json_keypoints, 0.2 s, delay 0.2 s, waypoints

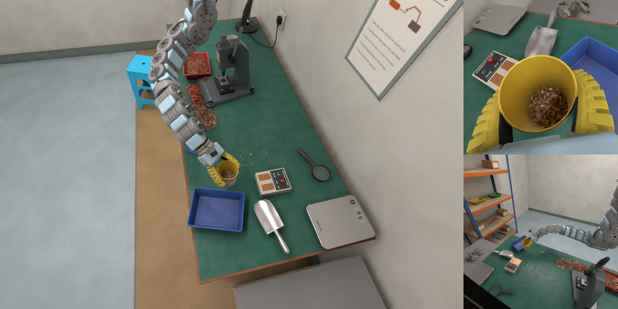R 677 85 123, 53 62 -57, 76 -65 0, 70. Base. Camera 1021 43 844, -52 6 -85, 7 100 3
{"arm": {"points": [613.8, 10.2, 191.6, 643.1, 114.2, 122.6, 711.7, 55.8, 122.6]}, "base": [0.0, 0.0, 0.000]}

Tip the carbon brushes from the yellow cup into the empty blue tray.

{"arm": {"points": [613.4, 9.7, 191.5, 644.9, 111.8, 122.4, 709.2, 57.0, 122.4]}, "base": [88.2, 13.7, -0.042]}
